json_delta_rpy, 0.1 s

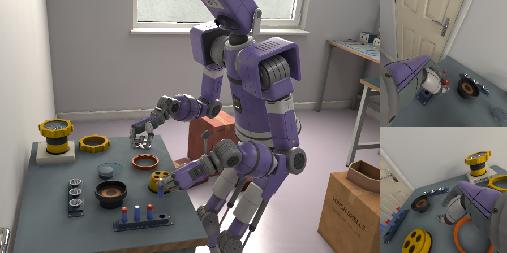R 421 -43 109, 30 76 -57, 93 -37 0, 15, tips 15 25 124, 16 68 125, 6 43 74, -10 40 66. L 449 239 124, 49 -65 -58, -80 -61 0, 4, tips 15 -33 125, 16 -60 125, 6 -44 65, -10 -42 58. Base. Camera 880 1245 794, -42 -82 -40, -90 43 6

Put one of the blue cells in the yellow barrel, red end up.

{"left": {"position": {"x": -5.1, "y": -22.9, "z": 0.6}, "rotation": {"roll": 0.2, "pitch": 0.0, "yaw": -3.7}, "grip": 0.00}}
